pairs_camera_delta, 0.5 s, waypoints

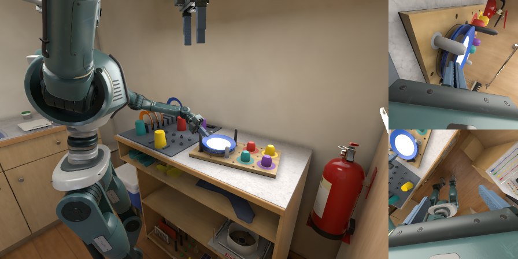R -2 -240 510, 2 93 37, 29 35 -89, 110. L 70 35 1082, 61 66 -43, 31 -70 -64, 3. Base. Camera 1341, -2 -93 -37

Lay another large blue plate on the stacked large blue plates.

R: position x=+0 y=+0 z=+0 | L: position x=-1 y=+1 z=+1 rotation rx=+0.0 ry=-0.1 rz=+0.0 grip=+6
